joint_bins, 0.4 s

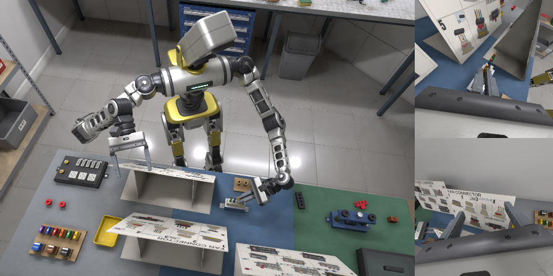R joints 64 65 -18 125 -117 99 40, 452 -331 420, 82 -4 -57, -5 -100 0, 89. L joints 54 18 -41 54 -82 80 -79, 553 46 104, -6 -84 -54, -100 8 0, 6. Torso joints 466. Base. Camera 895 -248 1229, -51 19 -84, 31 95 3

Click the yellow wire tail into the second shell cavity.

128 128 129 129 129 128 128 206 128 131 128 135 128 128 134 0 128 128 128 128
